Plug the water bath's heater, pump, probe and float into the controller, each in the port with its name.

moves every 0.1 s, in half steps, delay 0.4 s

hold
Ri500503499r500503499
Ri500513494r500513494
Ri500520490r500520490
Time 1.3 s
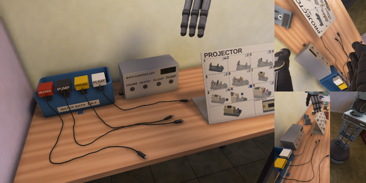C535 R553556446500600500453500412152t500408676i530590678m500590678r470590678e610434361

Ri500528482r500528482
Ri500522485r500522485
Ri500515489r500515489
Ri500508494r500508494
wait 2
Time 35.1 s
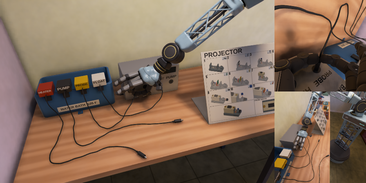C535 R482638451429570494435432466000t500485657i530596676m500509659r470595676e619516443

R515466487500500500500t500492502i500508493m500509502r500508494
R531460471497504497500t500496501m500503501r500506495
R543462459491510492500t500499500i500503497
R543472459484520484500t500501500i500505496
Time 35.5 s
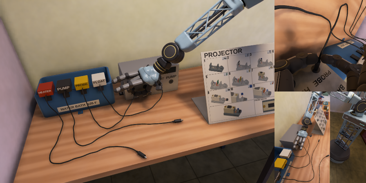C535 R482637451429570494435432465013t500480657i530619662m500516659r470617663e620514443

R538486462480530477500t500502500i500503497
R536492463476538472500i500503497
R538494462476544470500
R543496463476548470500e410404411
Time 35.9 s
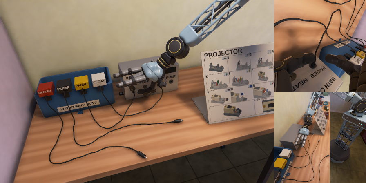C535 R489629445431573495431433472023t500475658i530621660m500522660r470624657e620499437

R542498461477550468500e412416409
R542500461479552467500e411428407
R544500461481554466500e412436404
R541500459484554469500e418450409
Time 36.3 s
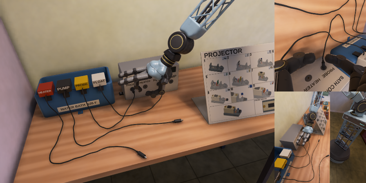C535 R498628437445584500416445505022t500476658i530624657m500521660r470624657e604478422

R542504461486554469500e425462417
R545506462488556470500e432472425
R542508461493556471500e439480436
R542510461493554471500e441488441
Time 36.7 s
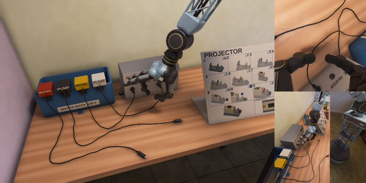C535 R507628429465594503416467544021t500477658i530625657m500521660r470624657e589465404

R543514463495556472500e437496441
R541520464498556473500e432502440
R537524465500552475500e432510444
R533530471501544479500
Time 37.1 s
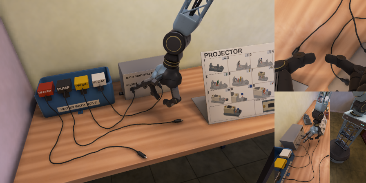C535 R517629421485599505437486576021t500477658i530625657m500521660r470624657e577461391

R526540477503532484500
R518542484503520489500
R510528491
hold
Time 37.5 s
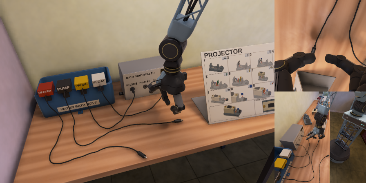C535 R526633414504600505469497595021t500477658i530625657m500521660r470624657e565462380

hold
R500500500
R499506503
R500524506
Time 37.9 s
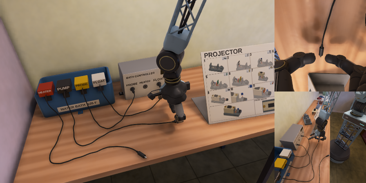C535 R529640412511599505481497598021t500477658i530625657m500521660r470624657e558466378

R499544511498500501500
R499550509
R499542504
R500528500
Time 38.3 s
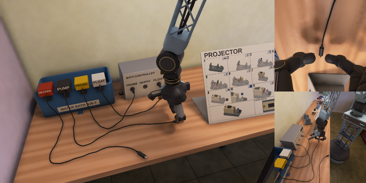C535 R529641412511599505481497598021t500477658i530625657m500521660r470624657e557467379

R499518498
R500510500
hold
hold
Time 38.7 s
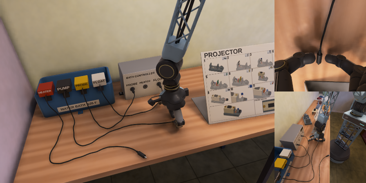C535 R529650413511599504481498598021t500477658i530625657m500521660r470624657e553474383

Rt500501500m500498500
Rt500504500m500495500
R501502497
Rm500495500
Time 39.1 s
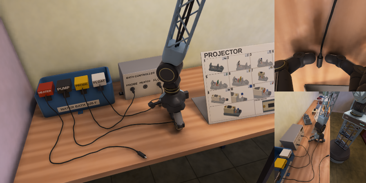C535 R529651413511599505481498598021t500477657i530625657m500521660r470624657e552475383

R500502500t500503501m500495501
Rt500503501
Rt500498500m500500501
Rt500500499i500498502m500497498r500499501
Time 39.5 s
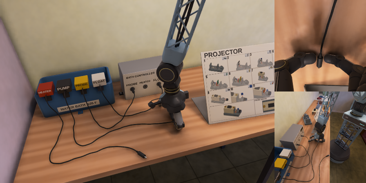C535 R529651413511599504481498598014t500480657i530625657m500517660r470624657e552475383

Rt500502498i500493506m500494496r500495505
Rt500505498m500491495r500493506
Ri500492506m500492496r500492506
Rt500505498i500492506m500492496r500492506
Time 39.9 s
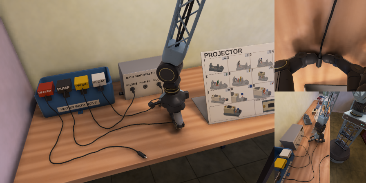C535 R529651413511599505481498598011t500481658i530625657m500515660r470624657e552475383

Rt500507497i500492506m500490495r500492506
R499498498t500512494i500492506m500482490r500492505
R500494500t500514492m500478486r500492505
R503480501t500514492i500492506r500492505
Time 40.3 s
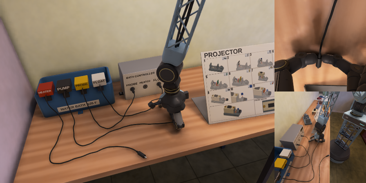C535 R529652413511599505481497598008t500481657i530620661m500513659r470616664e552475383

R504466505497496499500t500515492i500492505m500478486r500492505
R504454511499484498500i500492505r500492505
R506452519500470500500i500492505r500494503
R507456529500454500500i500492505m500477486r500496502
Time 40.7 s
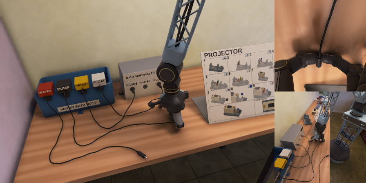C535 R528651413511599505481497598006t500483657i530615665m500512658r470607670e553473382

R510464539500444500500i500492505e551478528
R509472548500438500500i500493503r500497501
R513480553500436500500
R513486555500434500500
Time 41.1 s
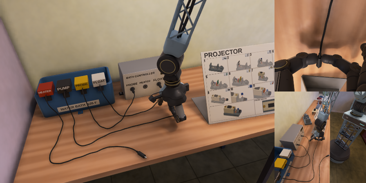C535 R530641416510599507466497594006t500483657i530605671m500512659r470599675e560467382

R514492556500434500500i500497501r500499500
R514498556500434500500t500515492i500498501m500476485
R514502556500434500500
R512502557500434500500
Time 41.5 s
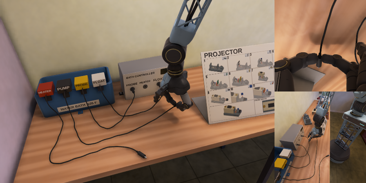C535 R532636426506599511428497569006t500483657i530597675m500512659r470595676e571464390

R512502557501436502500
R511502555501438502500
R509502554500440500500
R506504553500448500500e570532559
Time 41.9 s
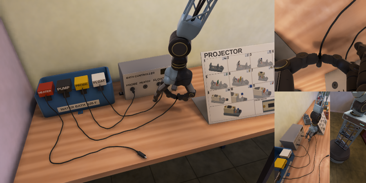C535 R534636438501599512404498527005t500483657i530595676m500512659r470595676e583466401

R504508551500458500500e562534556
R500508552501474502500e541532543
R495508550501488502500e522528531
R497506530e509518516
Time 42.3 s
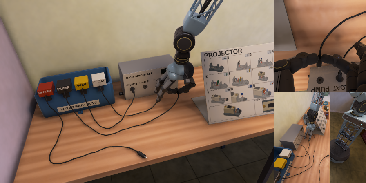C535 R536636449496599511402498482005t500484657i530595676m500512659r470595676e596472414

Re503506503
hold
hold
hold
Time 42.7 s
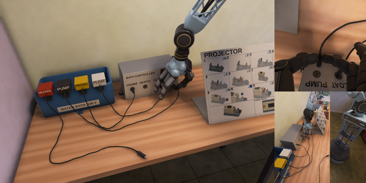C535 R536638460493599510406497465005t500484657i530595676m500512659r470595676e603478421

R500498506
R497496511500502500500
R497498516
R497500516500502500500
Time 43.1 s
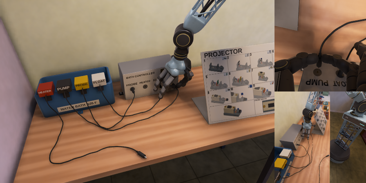C535 R536638460493599510406497466005t500484657i530595676m500512659r470595676e603477421

R498500513
R497498511
R496498508
R496500508
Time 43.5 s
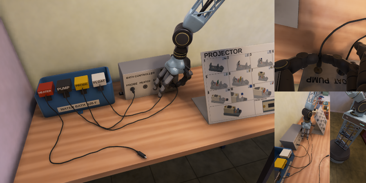C535 R536638463493599510406497467005t500484657i530595676m500512659r470595676e603479422

R498500507
R499500509
R497498509
R497498509
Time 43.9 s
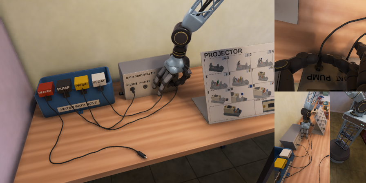C535 R535637465493599510406497467005t500484657i530595676m500512659r470595676e603480423

hold
hold
hold
Rt500508496m500487493
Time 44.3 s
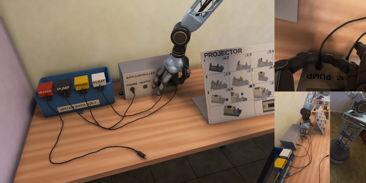C535 R535637466493599510406497467005t500484657i530595676m500512659r470594676e604480423

R499500503t500500499m500499500
Rt500499500m500500501
Rm500500499
Rt500499500m500500499
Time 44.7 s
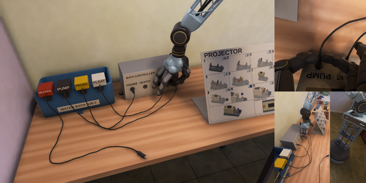C535 R535637466493599510406497466005t500484657i530595676m500512659r470594676e604480423

R500500500499502498500t500499500m500500499
R500504494501502496500t500495500m500503499
R501508489502502493500t500495500m500504499
R502512487501502491500
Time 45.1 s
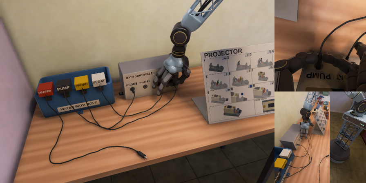C535 R535637466493599510406497466009t500482658i530595676m500514661r470594676e604480423

R502512487502502493500t500499500i500510495r500510495
R499508492503502495500t500501500i500519489r500517491
Ri500520488r500517491
R500500500i500519487m500500501r500516489
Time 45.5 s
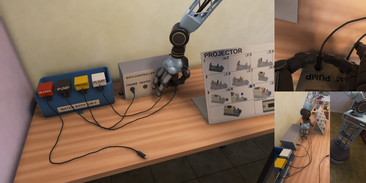C535 R535639465497599511406501467016t500478658i530595676m500517659r470595676e600480422

Ri500513490r500514490
Ri500509493r500511491
Rr500507494
R498498501t500503501i500503498m500497500r500503498
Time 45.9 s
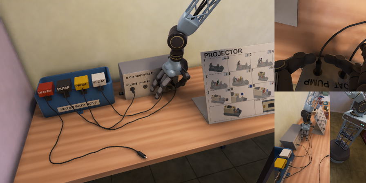C535 R535640463500599512405504468017t500478657i530613666m500519659r470611668e596480421

R498494501t500505501m500495500
R498494501t500505500m500495500
Rt500505500m500495500
R500498500t500504500m500495500
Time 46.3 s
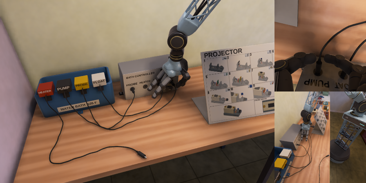C535 R535640464500599512405504468017t500479657i530624657m500519660r470620661e597480421

R497498499t500499500m500495500
R496498499t500501499m500496498
R495500504t500506496i500496503m500489494r500495505
R496500508t500512493i500493506m500484489r500493506
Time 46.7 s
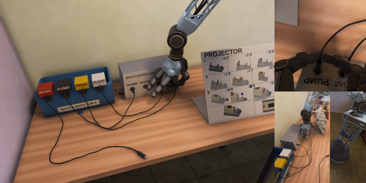C535 R535639464500599512405504468006t500483658i530625657m500513660r470624657e597480420

R495498512t500513492i500492507m500482488r500493506
R495498516t500514492i500492506m500480487r500492506
R493500519t500515492i500492506m500479486r500492506
R492498520t500515492i500492506m500478486r500492506
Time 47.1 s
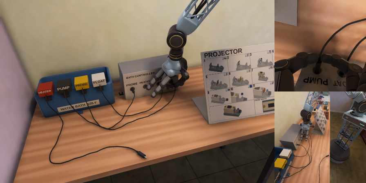C535 R534639464500599512405504468003t500484658i530622659m500510660r470623658e596480420

Ri500492505r500492505
Ri500492505r500492505
Ri500496503m500478485r500492505
Ri500495503r500492505
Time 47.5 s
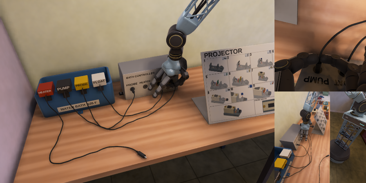C535 R534639465500599512405504468000t500485657i530613666m500509658r470613666e596481421

R494496513
R497498503498498501500i500500499
R497498499i500499500r500499500
R499498496t500515491i500498501
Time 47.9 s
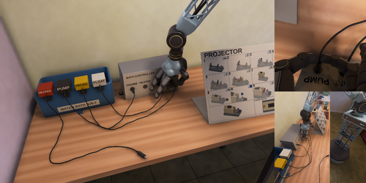C535 R534639465500599513405504469000t500485657i530606671m500509659r470604672e596481421

R498498494i500495503r500499500
Ri500495502r500497501
hold
Rr500497501
